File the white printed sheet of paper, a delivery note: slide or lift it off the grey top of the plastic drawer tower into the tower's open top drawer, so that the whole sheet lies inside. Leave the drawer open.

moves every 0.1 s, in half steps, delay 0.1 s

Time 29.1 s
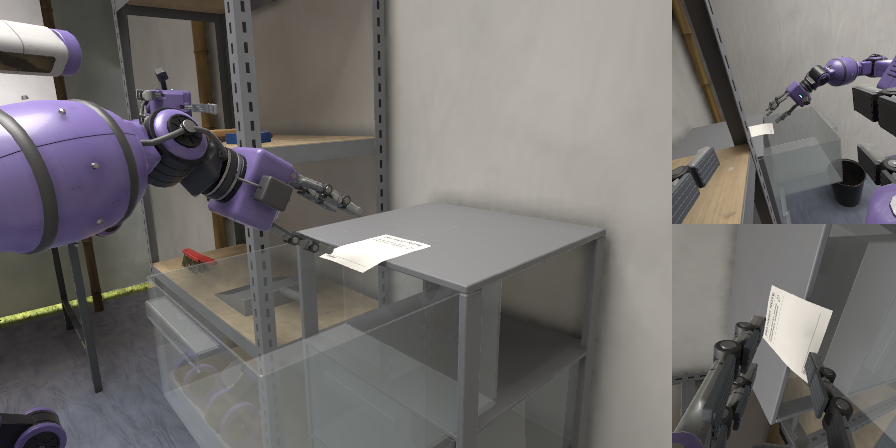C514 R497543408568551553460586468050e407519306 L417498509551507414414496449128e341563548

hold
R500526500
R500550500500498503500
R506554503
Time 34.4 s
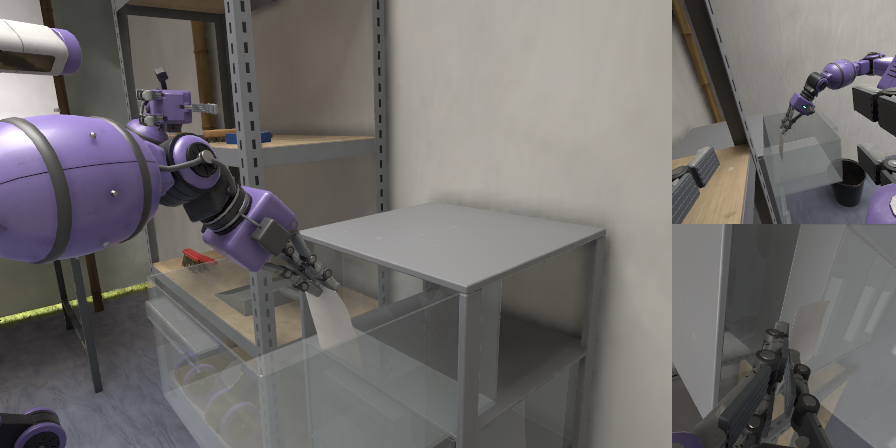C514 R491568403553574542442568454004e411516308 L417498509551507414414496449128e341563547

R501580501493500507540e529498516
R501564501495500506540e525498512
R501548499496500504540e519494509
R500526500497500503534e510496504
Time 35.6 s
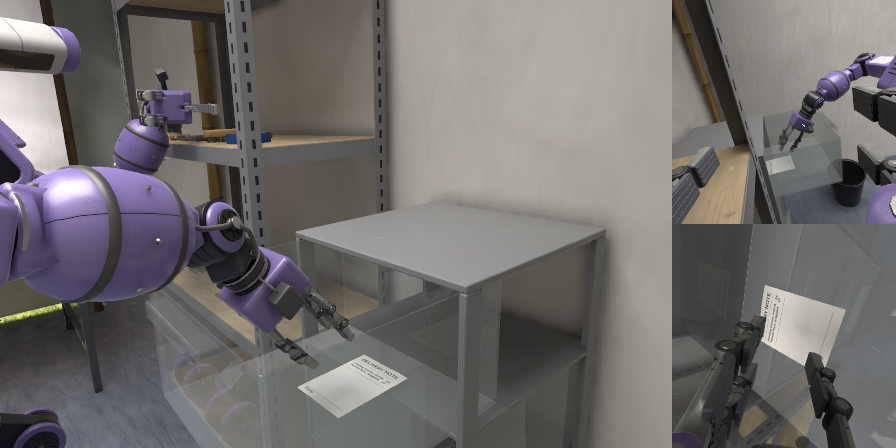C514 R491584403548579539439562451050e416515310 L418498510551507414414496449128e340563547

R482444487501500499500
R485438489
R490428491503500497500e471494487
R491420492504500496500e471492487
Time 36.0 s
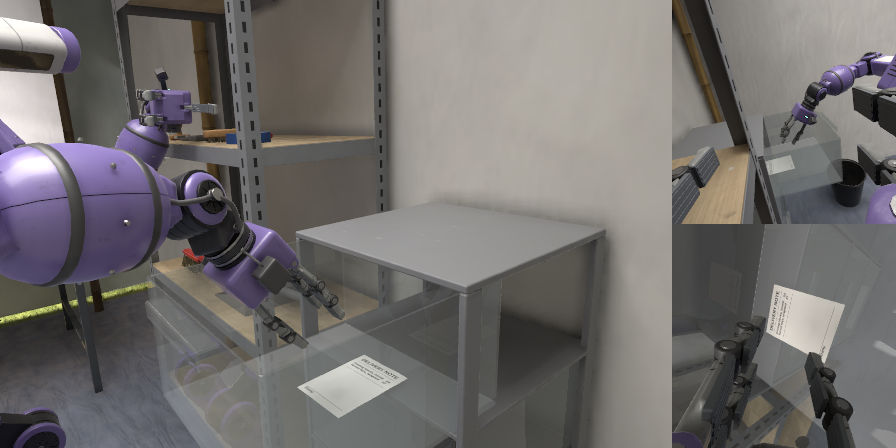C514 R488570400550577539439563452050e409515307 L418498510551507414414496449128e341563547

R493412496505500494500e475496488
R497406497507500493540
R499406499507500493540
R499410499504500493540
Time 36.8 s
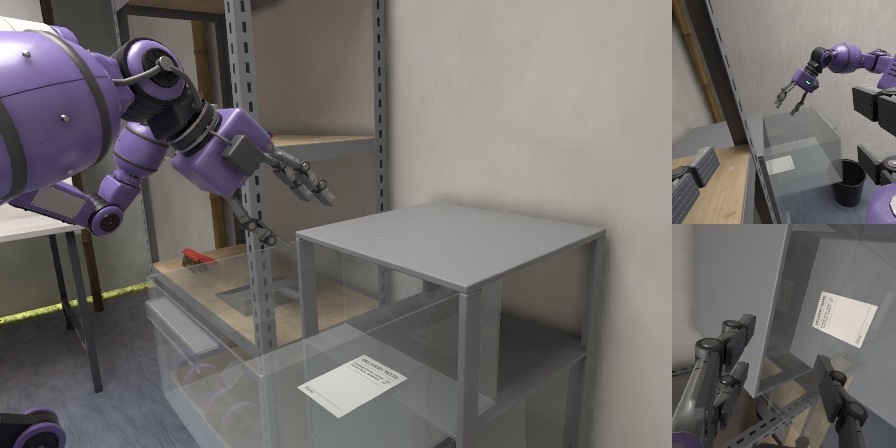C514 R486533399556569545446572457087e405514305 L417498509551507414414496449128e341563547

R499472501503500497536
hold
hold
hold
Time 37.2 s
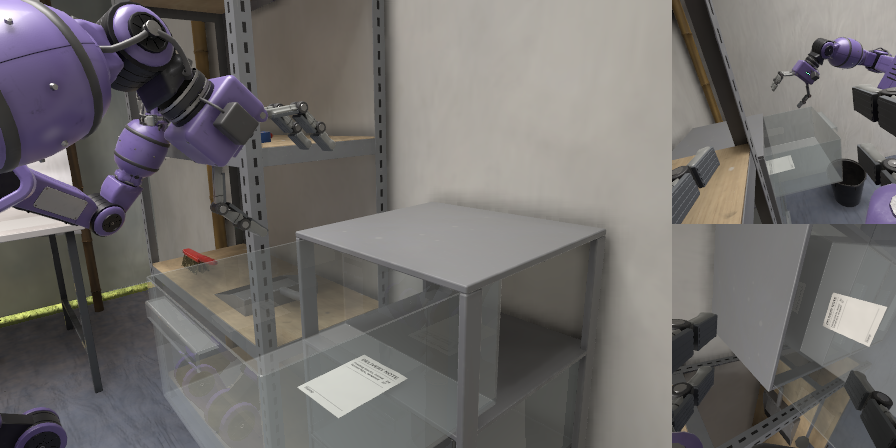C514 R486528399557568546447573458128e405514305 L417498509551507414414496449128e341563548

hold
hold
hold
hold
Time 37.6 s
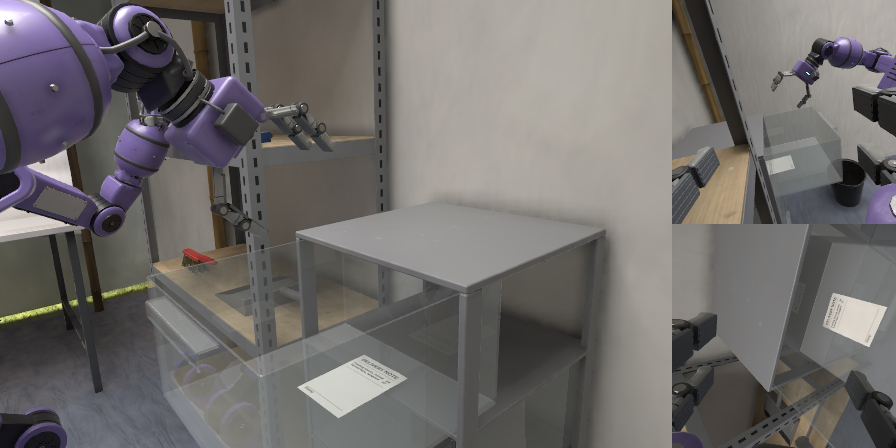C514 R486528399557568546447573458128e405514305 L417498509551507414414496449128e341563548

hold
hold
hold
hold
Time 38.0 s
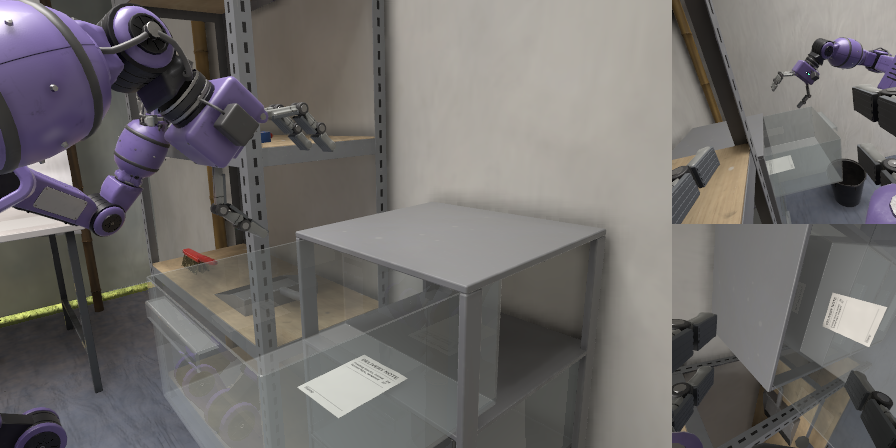C514 R486528399557568546447573458128e405514305 L417498510551507414414496449128e341563548

done
